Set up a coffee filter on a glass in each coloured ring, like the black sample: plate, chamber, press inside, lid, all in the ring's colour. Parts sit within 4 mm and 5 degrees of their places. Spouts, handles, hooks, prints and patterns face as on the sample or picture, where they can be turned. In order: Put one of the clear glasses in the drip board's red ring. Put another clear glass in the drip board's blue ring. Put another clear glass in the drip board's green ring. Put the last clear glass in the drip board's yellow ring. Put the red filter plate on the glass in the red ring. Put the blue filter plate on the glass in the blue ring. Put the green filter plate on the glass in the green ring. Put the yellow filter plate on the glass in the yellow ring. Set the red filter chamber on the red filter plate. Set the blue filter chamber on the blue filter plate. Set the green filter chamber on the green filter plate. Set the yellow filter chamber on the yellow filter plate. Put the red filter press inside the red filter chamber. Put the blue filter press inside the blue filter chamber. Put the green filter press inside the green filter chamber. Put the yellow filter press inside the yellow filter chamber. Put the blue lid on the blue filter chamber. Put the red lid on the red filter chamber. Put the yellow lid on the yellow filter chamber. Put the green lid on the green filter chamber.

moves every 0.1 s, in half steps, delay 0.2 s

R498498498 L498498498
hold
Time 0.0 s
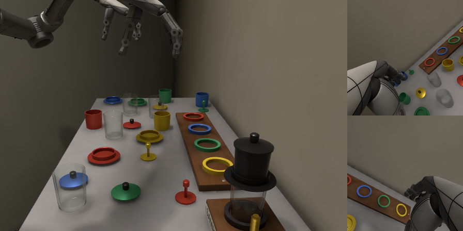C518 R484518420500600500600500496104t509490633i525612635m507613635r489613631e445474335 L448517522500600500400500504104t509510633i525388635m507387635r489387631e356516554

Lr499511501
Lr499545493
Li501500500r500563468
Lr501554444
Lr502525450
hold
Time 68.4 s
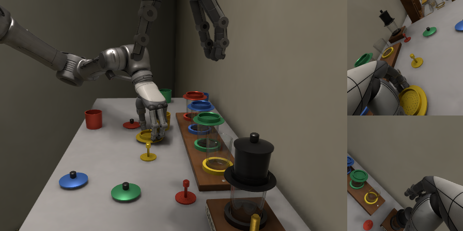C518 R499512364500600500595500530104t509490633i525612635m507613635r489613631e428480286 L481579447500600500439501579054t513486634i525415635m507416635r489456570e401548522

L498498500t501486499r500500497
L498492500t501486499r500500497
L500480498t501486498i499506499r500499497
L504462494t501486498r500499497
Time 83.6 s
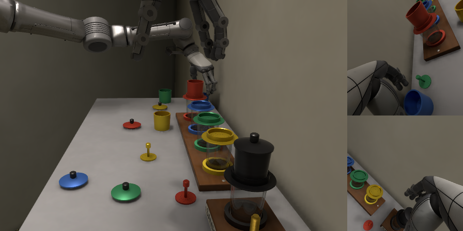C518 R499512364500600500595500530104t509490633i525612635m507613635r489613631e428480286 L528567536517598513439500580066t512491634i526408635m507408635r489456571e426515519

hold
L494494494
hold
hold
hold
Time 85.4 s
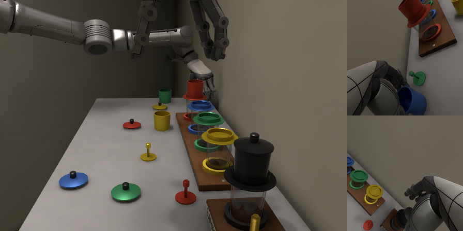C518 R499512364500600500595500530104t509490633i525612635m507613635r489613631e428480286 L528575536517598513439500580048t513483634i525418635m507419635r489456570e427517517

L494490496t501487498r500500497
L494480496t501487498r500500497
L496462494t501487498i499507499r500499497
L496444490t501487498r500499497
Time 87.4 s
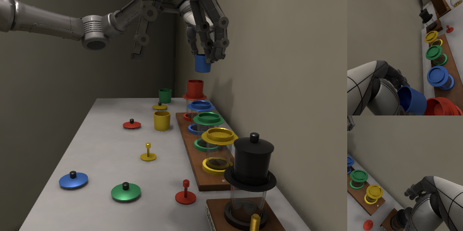C518 R499512364500600500595500530104t509490633i525612635m507613635r489613631e428480286 L521529476517598513439500579047t513482634i526419635m507419635r489454560e426515519

L488556420t500487498
L491566442t500487498
L495558468t500487498
L495542488t500487498
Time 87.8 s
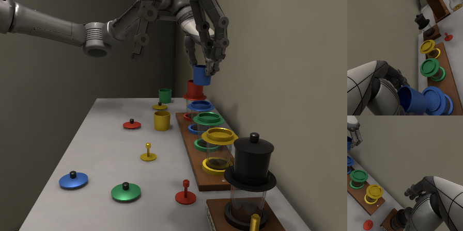C518 R499512364500600500595500530104t509490633i525612635m507613635r489613631e428480286 L519536459517598513439500579047t513482634i526419635m507419635r489454560e428521514

L496520496t500487498
Lt500487498
Lt500487498
Lt500487498
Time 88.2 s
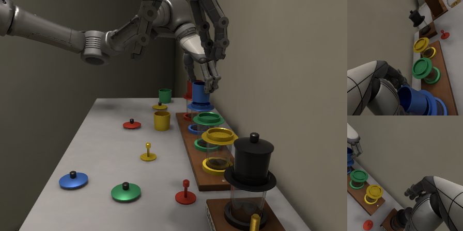C518 R499512364500600500595500530104t509490633i525612635m507613635r489613631e428480286 L519546454517598513439500579047t513482634i526419635m507419635r489454560e427526512

Lt500487498
Lt500487498
L498498502t500487498m500507498
L500500504t500487498
Lt500487498
Lt500487498
Lt500487498
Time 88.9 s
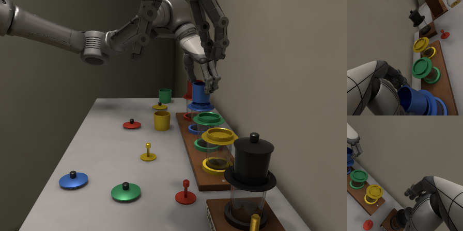C518 R499512364500600500595500530104t509490633i525612635m507613635r489613631e428480286 L519546455517598513439500579047t513482634i526419635m507419635r489454560e427526512

Lt500487498
L498500500t500487498
L498506502t500487498
L498512502t500487498
L498514502t500487498
L498512500t500487498
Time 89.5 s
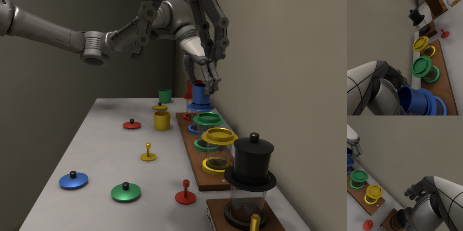C518 R499512364500600500595500530104t509490633i525612635m507613635r489613631e428480286 L519548455517598513439500579047t513482634i526419635m507419635r489454560e426527512

L498508500t500487498
L498504498t500487498
Lt500487498
Lt500487498
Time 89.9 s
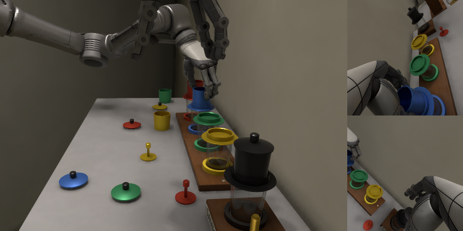C518 R499512364500600500595500530104t509490633i525612635m507613635r489613631e428480286 L519550455517598513439500579047t513482634i526419635m507419635r489454560e426528512

L498498500t500487498
Lt500487498
Lt500491499i500505500m500504499
L498498500500498500500t500497500i500501500m500501500
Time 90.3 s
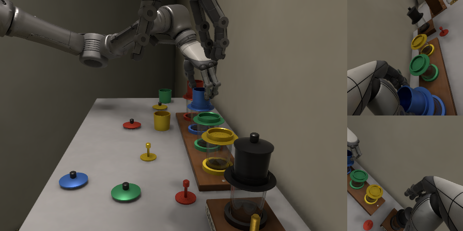C518 R499512364500600500595500530104t509490633i525612635m507613635r489613631e428480286 L519550455517598513439500579047t513482634i526419635m507419635r489454560e426528512

L498498500500496500500t500501500i500499500m500499500
hold
L498496500i500499500m500499500
L498482500t500501500i500499500m500499500
L496466502t500503500i500496500m500497500
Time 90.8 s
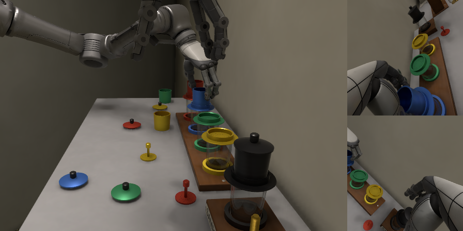C518 R499512364500600500595500530104t509490633i525612635m507613635r489613631e428480286 L519550455516598513438500578050t513484634i526418635m507418635r489454560e426528512

L494448508t499507500i500493500m500492500r500501504
L489440525498500502500i500492500m500491500r500501506
L480446553498500504500t499504500r500501506
L472460579496500504500t500501500r500501506
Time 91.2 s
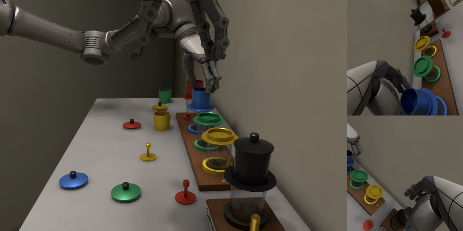C518 R499512364500600500595500530104t509490633i525612635m507613635r489613631e428480286 L519543457516598513438500578060t512488634i526412635m507412635r489454562e426524514

L468476596496502504500r500501505
L467490602496500506500r500501504
L465500602496500506500
L465506602496500506500
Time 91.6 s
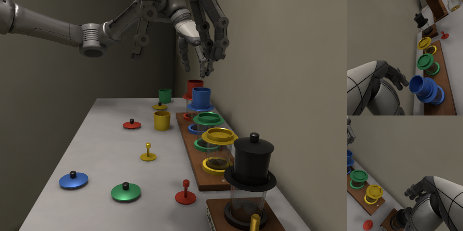C518 R499511364500600500595500530104t509490633i525612635m507613635r489613631e428480286 L513536474514599510438500579066t512491634i526408635m507408635r489456570e418519525

L467512602496500506500
L466516600
L466520598498500504500
L466522598496500506500
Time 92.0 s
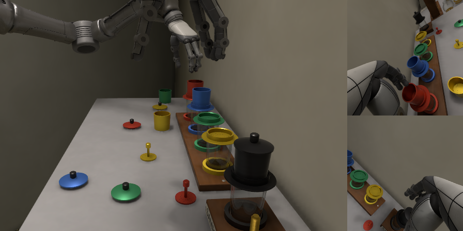C518 R499512364500600500595500530104t509490633i525612635m507613635r489613631e428480286 L506538496510599507438500579066t512491634i526408635m507408635r489456571e407518535

L466526598496500506500
L466530596498500506500
L468534594498500504500
L468540592498500504500
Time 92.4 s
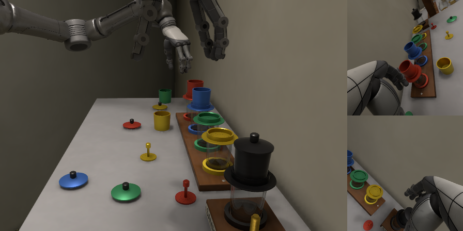C518 R499511364500600500595500530104t509490633i525612635m507613635r489613631e428480286 L500543514507600505439501579066t512491634i526408635m507408635r489456571e400517540

L468546590498500506500
L470550583498500506500
L475558571498500504500
L481560557498500504500
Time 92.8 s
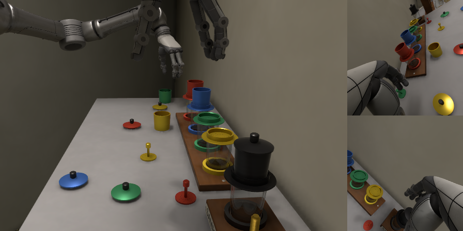C518 R499511364500600500595500530104t509490633i525612635m507613635r489613631e428480286 L492553537503600502439500579066t512491634i526408635m507408635r489456571e393518543

L485552533
L493536512500500502500
L496516502
hold
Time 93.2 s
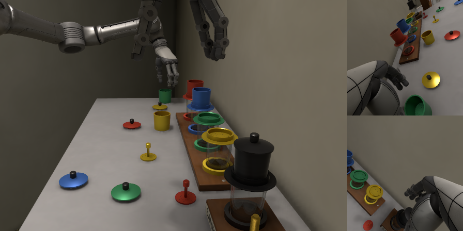C518 R500512364500600500595500530104t509490633i525612635m507613635r489613631e428480286 L489565548500600500439500579066t512491634i526408635m507408635r489456571e393521542

hold
hold
hold
hold
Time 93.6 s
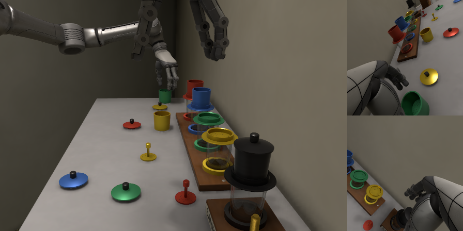C518 R499512364500600500595500530104t509490633i525612635m507613635r489613631e428480286 L489567548500600500439500579066t512491634i526408635m507408635r489456571e394521542

L498496496
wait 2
L498500496t500499500i499500500
L498512498t501496500i499504500m500504500
L498524498t501494500i500505500m500505500
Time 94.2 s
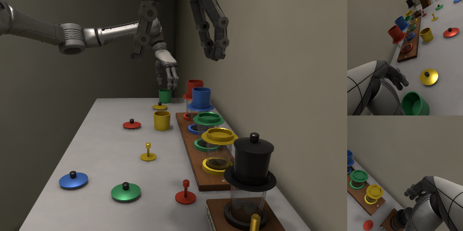C518 R499512364500600500595500530104t509490633i525612635m507613635r489613631e428480286 L489567548500600500439500579066t512491634i526408635m507408635r489456571e394521542

L498528498i500505500m500505500
L498526498t501495500i500505500m500505500
L498518498t501496500i500505500m500505500
L498510498t501496500i500505500m500505500
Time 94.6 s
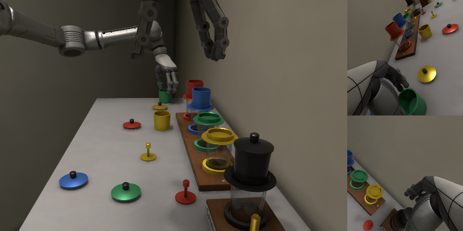C518 R500512364500600500595500530104t509490633i525612635m507613635r489613631e428480286 L489573548500600500439500579055t513485634i526414635m507414635r489456571e394524541

Lt501497500i500505500m500505500
Lt500500501i500501500m500501500
L496498498t500495500i500502500m500502499r500500499
Lt501489499i500504500m500504499r500500497
Lt501486498i499506499m500505499
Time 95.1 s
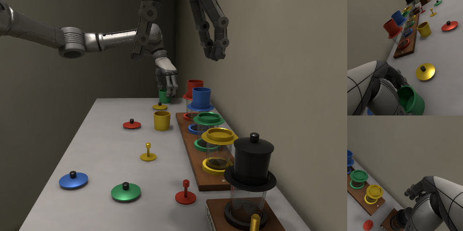C518 R499512364500600500595500530104t509490633i525612635m507613635r489613631e428480286 L489575548500600500439500579050t513484634i526418636m507418636r489456571e394525541

Lt501487498r500500497
L498496498t501486498i499508499m500508499r500500497
L498490498t501486498r500500497
L498480496t501486498r500499497
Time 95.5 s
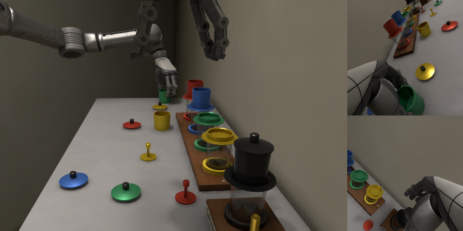C518 R499512364500600500595500530104t509490633i525612635m507613635r489613631e428480286 L489575548500600500439500579047t513481634i525418636m507418635r489456568e394525541

L500462494t501486498r500499497e506478506
L499442488t501486498m499507498r500499497e504472508
L503422472t501486498r500499497
L508412454t501486498
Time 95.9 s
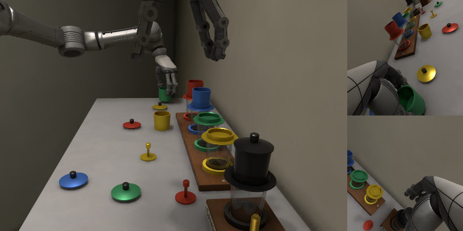C518 R500512364500600500595500530104t509490633i525612635m507613635r489613631e428480286 L489569547500600500439500579047t513482634i526419636m507418636r489455564e393521542

L515412437t501486498m500507498r500499498
L519418423t501486498r500499499
L520430413t501486498
L522438409t501486498
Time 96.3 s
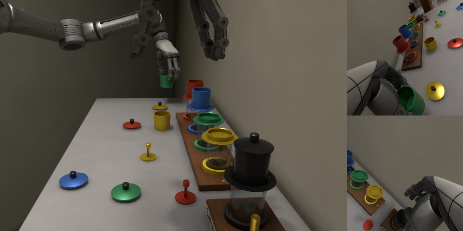C518 R499511364500600500595500530104t509490633i525612635m507613635r489613631e428480286 L492552537500600501439500579047t513482634i526419636m507419636r489454561e395515543

L524448405t501486498
L526452401t501486498
L525458399t500486498
L525462397t500486498
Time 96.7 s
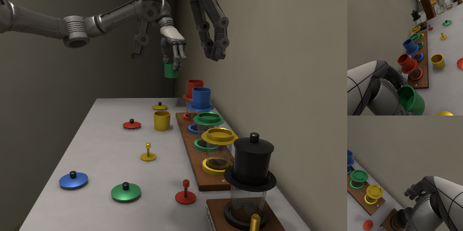C518 R499512364500600500595500530104t509490633i525612635m507613635r489613631e428480286 L497540517500600500439500579047t513482634i526419636m507419636r489454560e402514540

L523468395t500486498
L525472395t500486498
L525478395t500486498
L525480393t500486498
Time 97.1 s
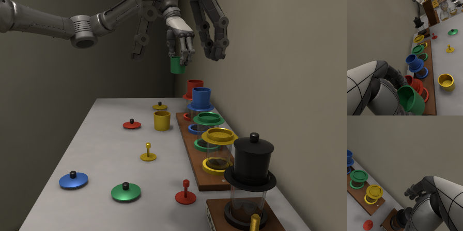C518 R499512364500600500595500530104t509490633i525612635m507613635r489613631e428480286 L503532495500600501439499579047t513482634i526419636m507419636r489454560e412514533

L525484393t500486498
L525488393t500486498
L525494393t500486498
L527500393t500486498
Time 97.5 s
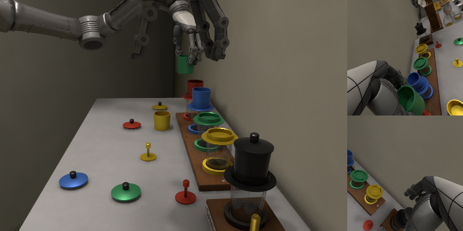C518 R500512364500600500595500530104t509490633i525612635m507613635r489613631e428480286 L509529472500600500439500579047t513482634i526419636m507419636r489454560e423514522

L527506393t500486498
L525512395t500486498
L525522397t500486498
L524534401t500486498
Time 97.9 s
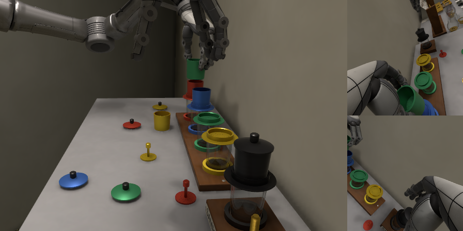C518 R500512364500600500595500530104t509490633i525612635m507613635r489613631e428480286 L516530449500600500439499579047t513482634i526419636m507419636r489454560e434515508

L520550415t500486498
L515560433t500486498
L508556462t500486498
L501542486t500486498
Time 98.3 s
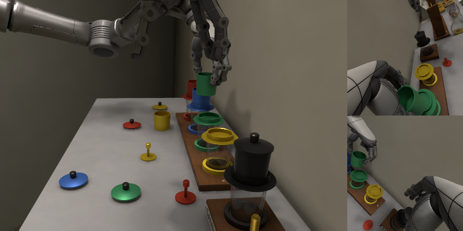C518 R500512364500600500595500530104t509490633i525612635m507613635r489613631e428480286 L521539429500600500439499579047t513482634i526419636m507419636r489454560e439519495

L500522500t500486498
Lt500486498
Lt500486498
L496498500t500486498
